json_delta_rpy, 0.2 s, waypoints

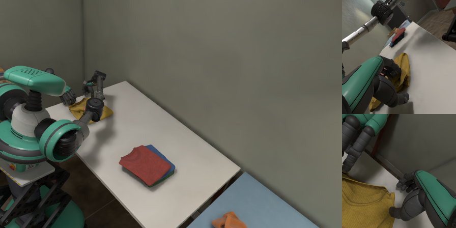R 610 177 41, -1 -7 -100, 10 99 -7, 52, tips 15 13 124, 21 81 126, 4 80 125, -12 81 121, -28 83 109. L 447 201 45, 3 -41 -91, 8 91 -41, 53, tips 15 -13 124, 21 -81 125, 4 -80 125, -12 -81 122, -27 -83 109. Base. Camera -484 -974 1197, 72 33 -61, 54 -82 18

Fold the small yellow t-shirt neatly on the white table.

{"right": {"position": {"x": 0.1, "y": 7.2, "z": 4.0}, "rotation": {"roll": 1.3, "pitch": 0.0, "yaw": 0.0}, "grip": 0.54, "thumb": {"thumb_x": 0.1, "thumb_y": -0.8, "thumb_z": 0.4}, "index": {"index_x": -0.3, "index_y": -0.1, "index_z": -0.3}, "middle": {"middle_x": 0.0, "middle_y": -0.2, "middle_z": 0.0}, "ring": {"ring_x": -0.2, "ring_y": -0.9, "ring_z": 0.3}, "little": {"little_x": 0.0, "little_y": 0.2, "little_z": 0.0}}, "left": {"position": {"x": 0.1, "y": 7.2, "z": 4.0}, "rotation": {"roll": 1.3, "pitch": 0.0, "yaw": 0.0}, "thumb": {"thumb_x": 0.2, "thumb_y": -0.1, "thumb_z": -0.1}, "index": {"index_x": -0.1, "index_y": 0.3, "index_z": -0.1}, "middle": {"middle_x": -0.1, "middle_y": -0.1, "middle_z": 0.0}, "ring": {"ring_x": 0.0, "ring_y": -0.1, "ring_z": 0.0}, "little": {"little_x": -0.1, "little_y": 0.6, "little_z": 0.5}}, "base": {"forward": 0.1, "left": 0.8, "turn_left": 0.0}}
